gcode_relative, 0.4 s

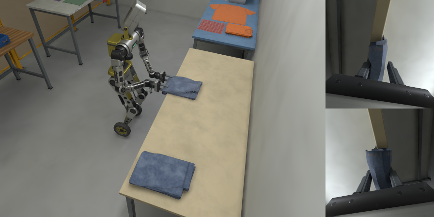R 458 -74 807, 100 -1 -1, -1 1 -100, 44. L 460 78 809, 100 -1 -1, 1 0 100, 44. Base. Camera 863 -1660 2205, -18 67 -72, 95 31 4

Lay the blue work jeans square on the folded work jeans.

T1 G91 G1 X-11.9 Y0.7 Z9.8 A0.0 B0.0 C0.0 S43.6
T2 G91 G1 X-11.3 Y0.6 Z9.6 A0.0 B0.0 C0.0 S43.8
